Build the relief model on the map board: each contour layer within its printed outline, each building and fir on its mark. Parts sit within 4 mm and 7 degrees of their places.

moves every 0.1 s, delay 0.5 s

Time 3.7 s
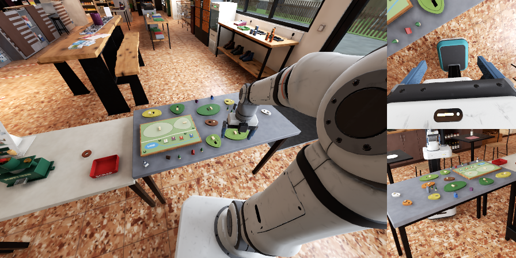C549 R551624342500600500600500491110e542518263

hold
B502500502
B509500507
B517500515
B525501525
B533501534
R499500500 B541501541
B547502548
B551502553
B554503558
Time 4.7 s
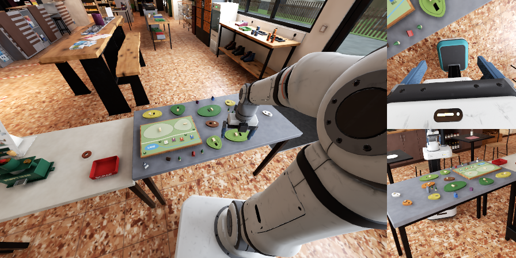C549 R551624342500600500600500491110e542518261

B554504561
B553505562
B550506558
B546507551
B540507542
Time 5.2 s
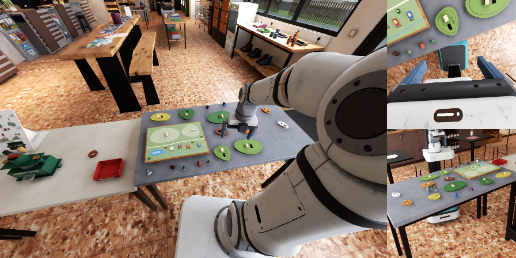C549 R550624342500600500600500491110e541518263

B533508531
B525508515
R501500499 B516509504
hold
hold
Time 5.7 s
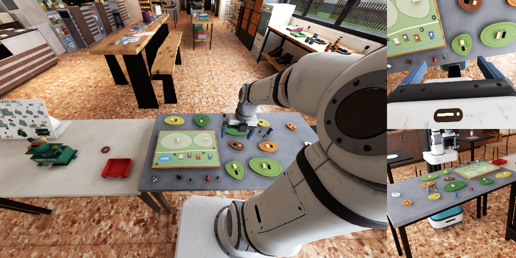C549 R550624342500600499600500491110e541518261

hold
hold
hold
R504507505500500500460 B500500500
R510515510500499500460
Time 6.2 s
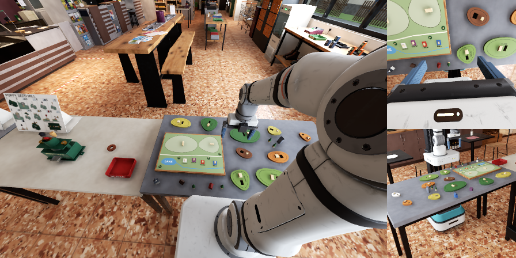C549 R551625342500600499600500491110e542518262

R517527520500499500460
R522535526500499500500
R526541530500499500460
R529542532501498500460
R530543534501498499460
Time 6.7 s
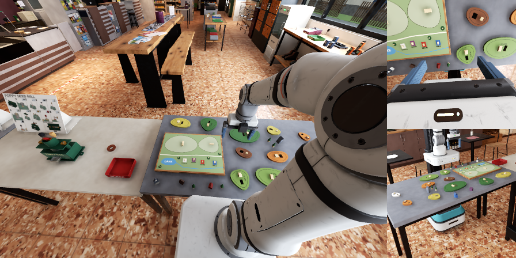C549 R553629345500600499600500491105e542518267

R531542535501498499460
R531541536501498499466
R532539537
R533538538501499499500
R534536538501498500500
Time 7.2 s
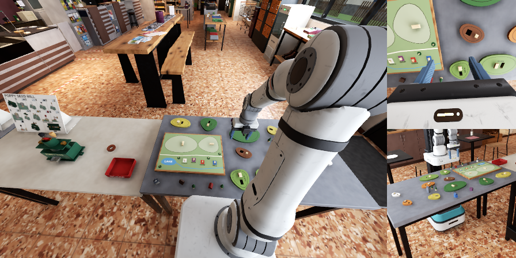C549 R567650360500600499600500494060e550525294

R535534540501498500500
R536531540501498499500
R535526540500498499500
R533521538
R527513530501499500500
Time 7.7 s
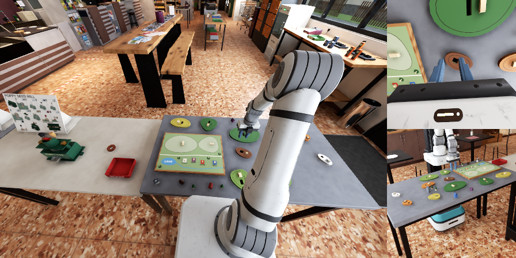C549 R582668377500600500600500497030e562541318

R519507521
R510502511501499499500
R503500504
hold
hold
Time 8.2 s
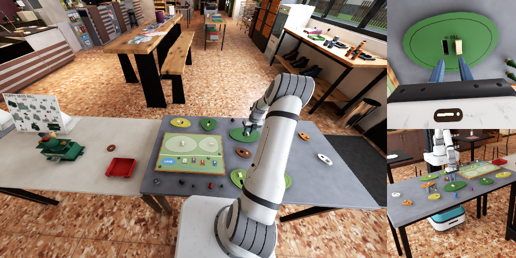C549 R599680396500600499600500499030e572559333

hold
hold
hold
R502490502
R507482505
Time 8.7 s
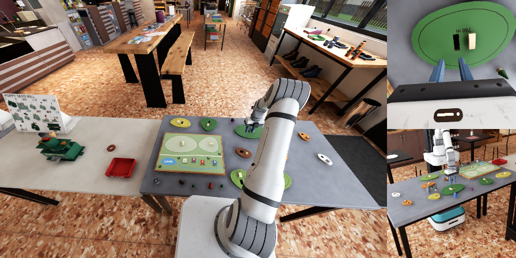C549 R602681399500600500600500500030e574562334

R520486515500498500500
R531500524500497500500
R529513524500497501500
R520516516
R509510506500499500500
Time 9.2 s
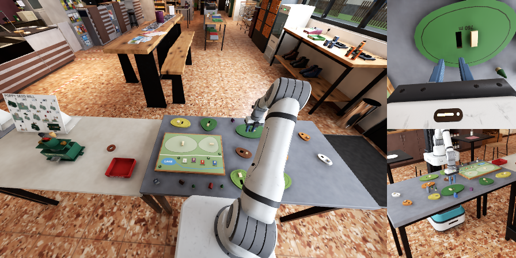C549 R604676401500600500600500501030e574560334

R503503502
hold
hold
hold
hold
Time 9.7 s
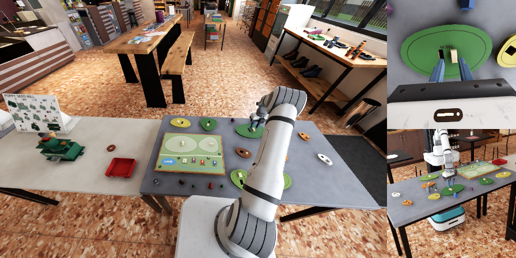C549 R614681409499600500600501504030e580572339

R501506501
R502512501
R502515501
R501513501500500500477
R501508500
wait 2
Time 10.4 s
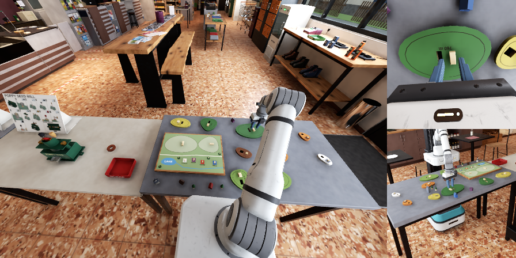C549 R615682409500600500600500504030e580574339

hold
hold
R499498500
R497489499500498500500
R491479498500495500500
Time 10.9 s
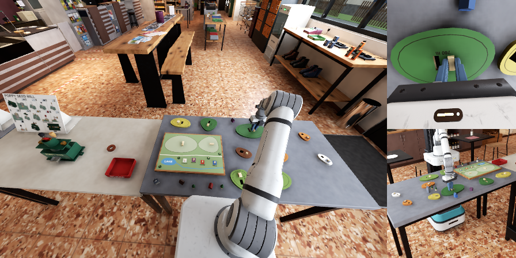C549 R615687410500600500600500504013e581577340

R473474494501484500500
R453477489500472500500
R440483486500463500500
R435490484499460500500
R433496484499459500500
R432498484500458500500
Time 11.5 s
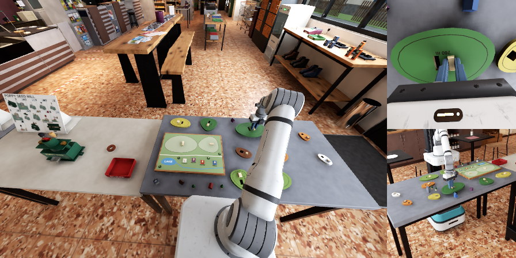C549 R610681408500600500599500514013e578570338

R432499484500458500500
R433498483500458501500
R433496484499459501500
R433494484499459500500
R433494484500459500500
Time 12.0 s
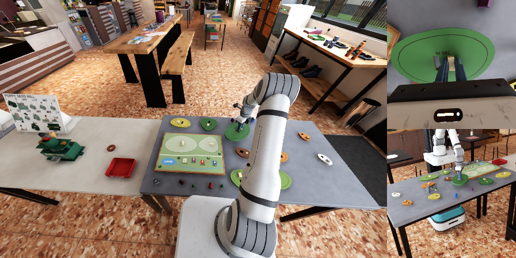C549 R574676400501600500560499580013e560555334

R433494484500458500500
R433494484500458501500
R433494484500459501500
R433495484499459500500
R433495484500459500500
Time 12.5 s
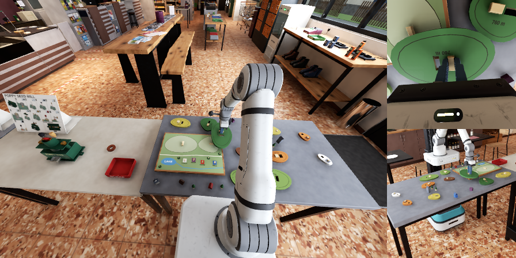C549 R540674392501600500490500599013e542548329

R432496484500458500500
R433498484500459501500
R436503485499460501500
R441508486499464500500
R456512490500473500500
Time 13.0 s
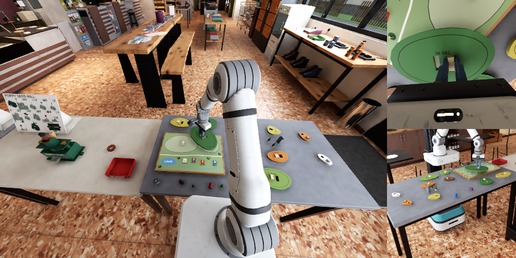C549 R508672385501600500430500571013e524545324

R473514494500484501500
R490510498500493501500
hold
R500500500
R500499500
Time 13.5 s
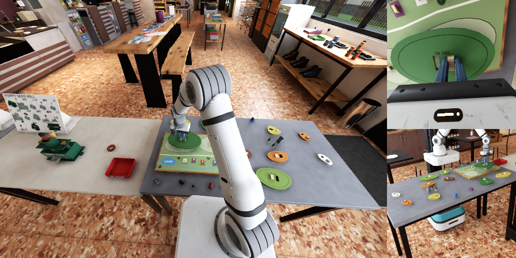C549 R478674378501600500401501513013e507548321

hold
R500501500
R501504499
R501505499
R501505499
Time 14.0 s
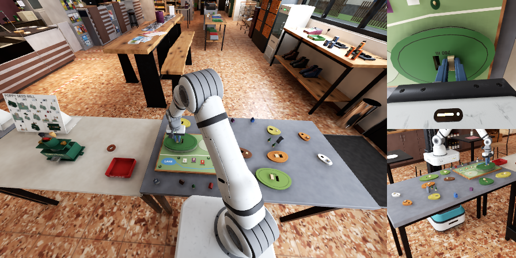C549 R475677377500600500400500507013e505550322

R501505499
R501506500
R500506500
R500506500
R500505500
hold
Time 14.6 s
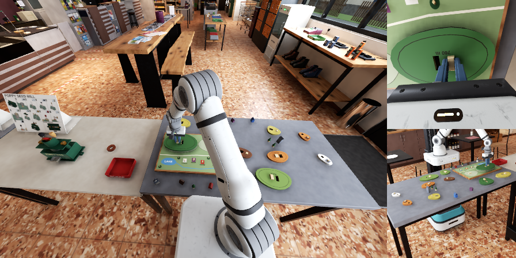C549 R475680377500600500400500507013e505551323

hold
R500501500500500500510
hold
hold
hold
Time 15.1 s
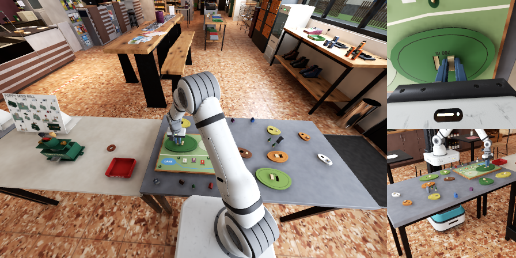C549 R475682377500600500400500507013e504553325

R500499499
R501489499
R505479499500503500508
R524476496500514500500
R544481492500527500500
R559488488500536500500
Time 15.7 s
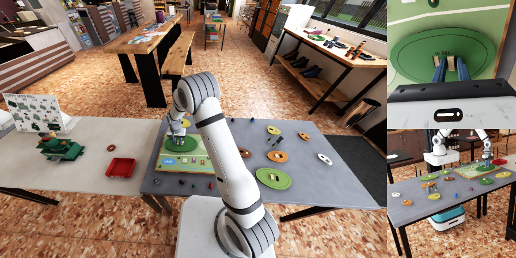C549 R475683377500600500400500507023e504553324

R564493486500540500500
R566498484500541500500
R566500483500541500500
R565501481499541499500
R564501479499541499500
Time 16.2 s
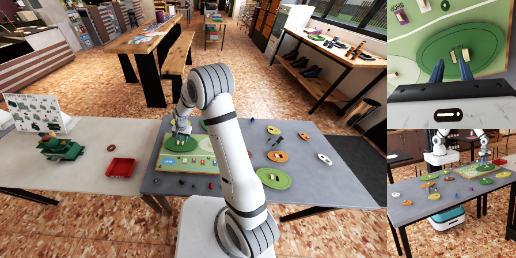C549 R490673374500600500408500539031e514543319

R564502478500541499500
R565502477500541500500
R564502476500541500500
R563502474500541499500
R561502473499541499500
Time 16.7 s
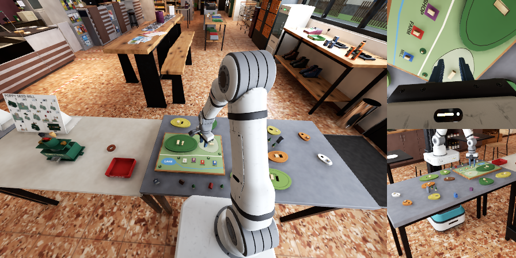C549 R524673364499600500458500591031e532536315

R561502472499541499500
R560502471500541499500
R559502470500541499500
R558501469500541500500
R557502469499541500500
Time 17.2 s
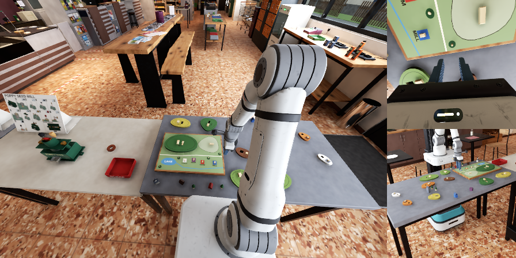C549 R559674350499600500537500593031e549533310

R556502468499541499500
R554503468499541499500
R552506468500540499500
R547509470500536499500
R536512477499528499500
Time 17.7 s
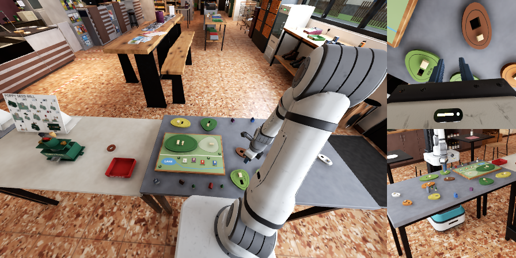C549 R588675334499600500590501544031e566532302

R524513485499519500500
R512509493500509500500
R504504498500503499500
hold
R500500500
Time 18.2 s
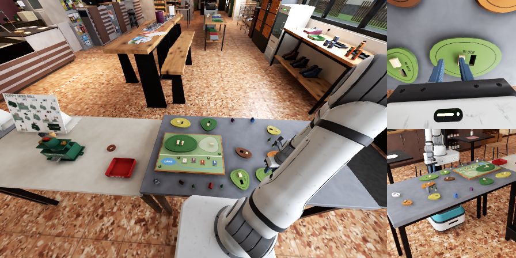C549 R609679320500600500599501488031e582535296

R501501500
R499505501
R498511502
R498514501
R500513501500500500477
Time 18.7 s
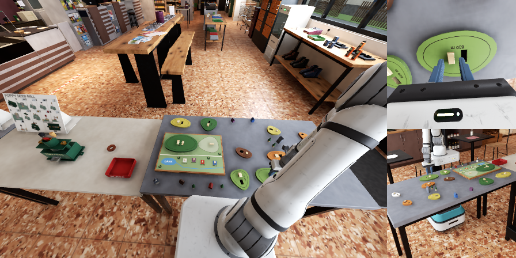C549 R612681318500600500598500479031e585536296

R500508500
hold
hold
hold
hold
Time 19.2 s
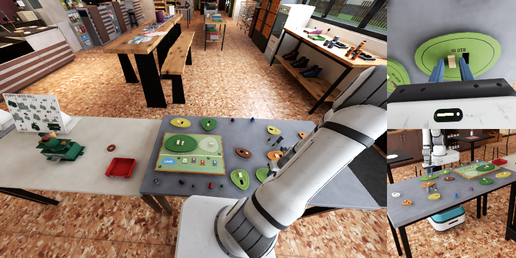C549 R612686319500600500598500479031e588540299

hold
hold
hold
hold
R499498500
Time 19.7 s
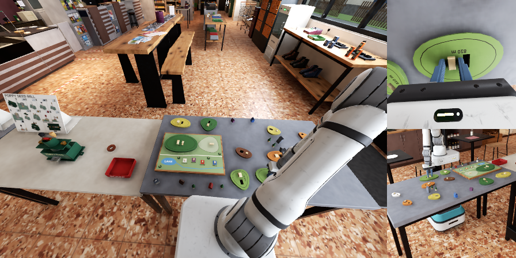C549 R612687319500600500598500479018e589540299

R498489501500499500500
R495479503500496500500
R482473512500484500500
R467474523500472500500
R456480530500463500500
R451488531500460500500
R449495531500459501500
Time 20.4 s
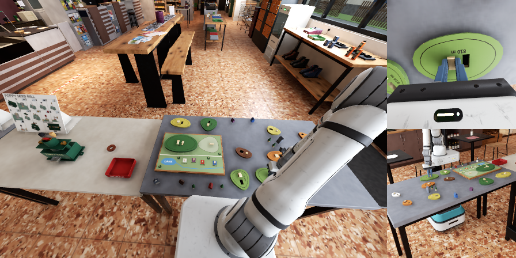C549 R611683320500600500598500482015e585537297

R448498532500459501500
R447499531500458501500
R446500530500458500500
R445500529500459500500
R444499529500459501500
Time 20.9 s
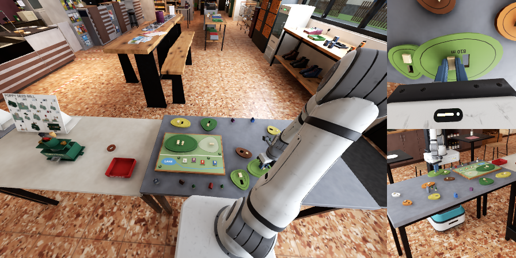C549 R592674332501600500594499535015e568531300

R443496528501459501500
R443494526501458501500
R442493526500458501500
R441493525500459501500
R440494524500459500500
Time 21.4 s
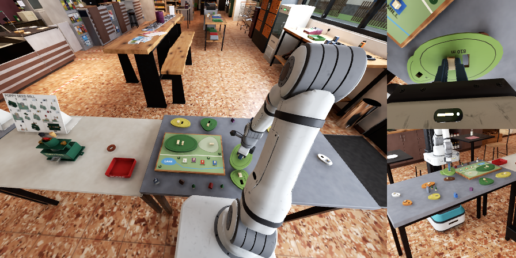C549 R562674349501600499539500592015e552532308

R439494522500459500500
R438494521500458501500
R438495520500458501500
R438497519500459501500
R438499517501459501500
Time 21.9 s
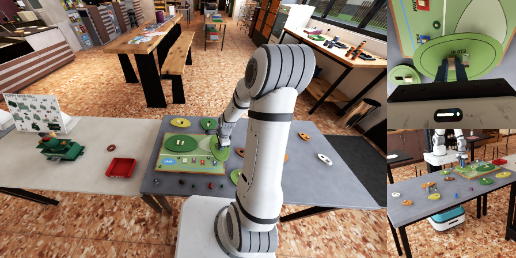C549 R536671360500600500474500596015e536534312

R440503515501460501500
R445507513500464501500
R459512510500473500500
R475515506500483500500
R489511503500492501500
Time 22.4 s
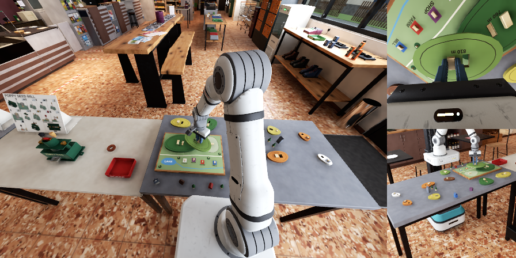C549 R501669372501600500412501547015e521539316

hold
hold
hold
hold
R500502500
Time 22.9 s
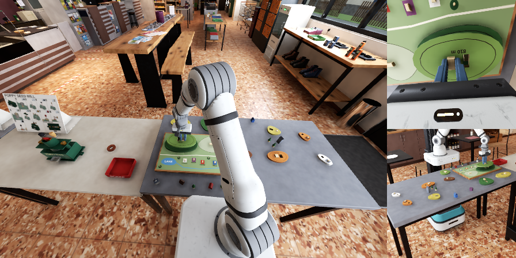C549 R484674376501600500400501507015e510546320

R500504500
R500506500
R501505500
R501505500
R500505500
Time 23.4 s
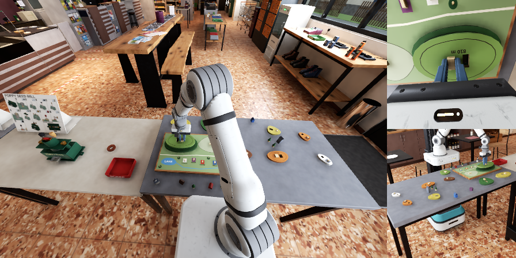C549 R483675376500600500400500507015e510546321

R500506500
R500506500
R500505500
hold
hold
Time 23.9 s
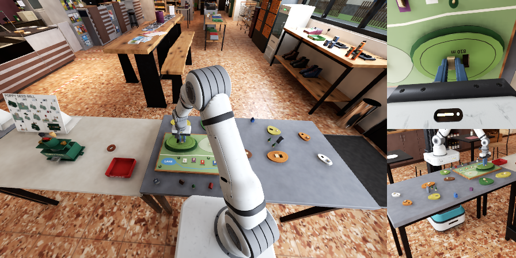C549 R483678376500600500400500507015e510548322

R500501500500500500510
hold
hold
hold
R500497500
R500487500
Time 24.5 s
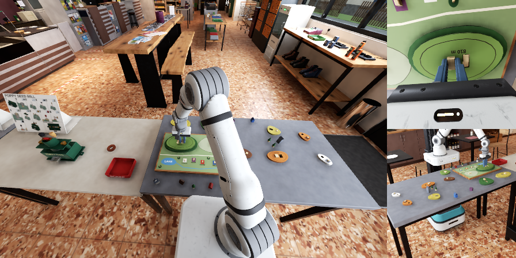C549 R483680376500600500400500507015e509549323

R498479507500501500508
R494478527500502500500
R490485548500504500500
R487496561500505500500
R485504564500505500500
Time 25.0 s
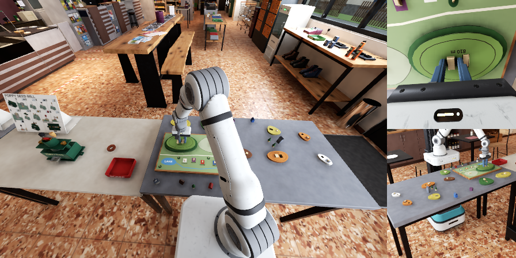C549 R483678376500600499400500507025e510548322

R485508564501505500500
R485511564501505500500
R486514562501505500500
R488516554501505500500
R491516540
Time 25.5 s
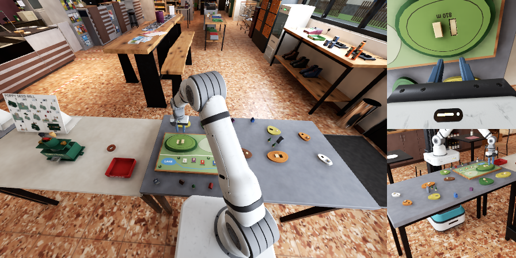C549 R477672403500600499401500514033e508558332

R494514525501502501500
R497508511
hold
hold
hold
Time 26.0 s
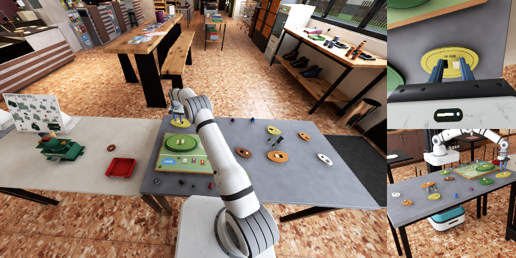C549 R472679428500600499402501521033e505589347

R500506500
R500511500
R500514500
R500512501500500500476
R500508500
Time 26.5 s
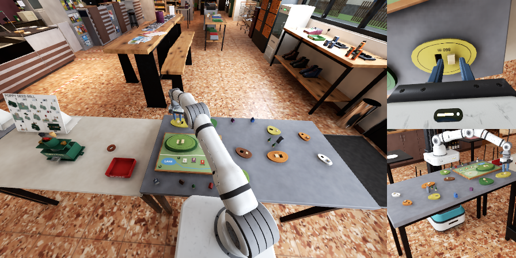C549 R471681431500600500403500522033e504595349

hold
hold
hold
hold
R500498500
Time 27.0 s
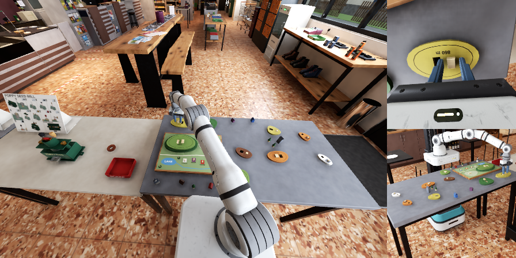C549 R471687431500600500402500522028e504598349

R500488499
R501478494
R502470477500498500500
R503469458500496499500
R504474443500495499500
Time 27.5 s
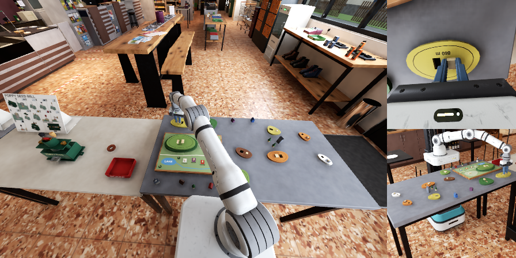C549 R471687431500600500402500522017e504598349

R505482436499495500500
R505485434499495500500
R506483434499495500500
R505486435499495499500
R505494440499495499500
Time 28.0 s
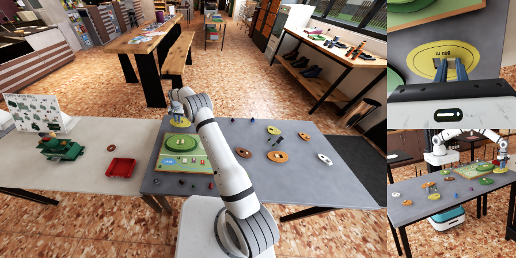C549 R472674417500600501402500518017e505573340

R503505456499496500500
R502512473
R501510488499499500500
hold
R500500500
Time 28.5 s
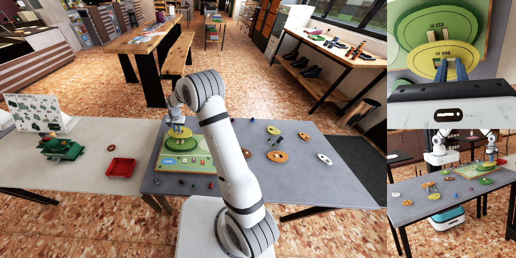C549 R475668384500600501400500509017e507548322

hold
hold
R500502500
R500504500
R500506500
